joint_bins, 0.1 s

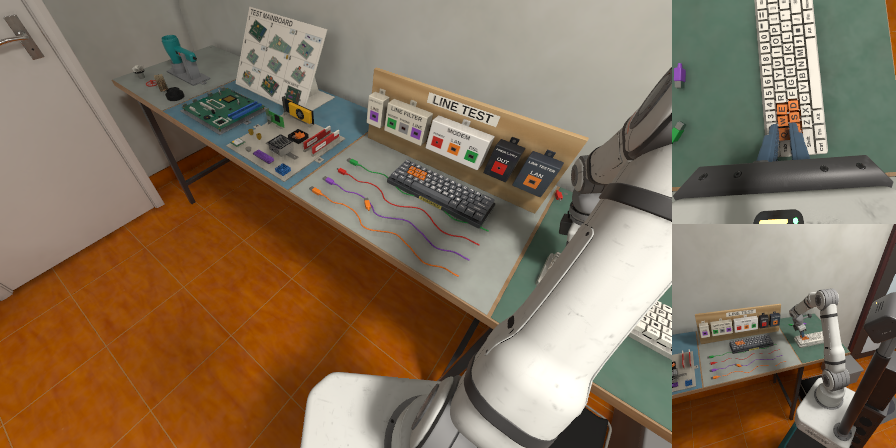R joints 34 28 108 -30 48 112, 431 -353 62, -21 -30 -93, -82 57 0, 15. Torso joints 409. Base. Camera 1 157 635, 65 6 -76, 9 -100 0

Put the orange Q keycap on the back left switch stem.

127 129 128 128 127 129 28 128 128 128 128
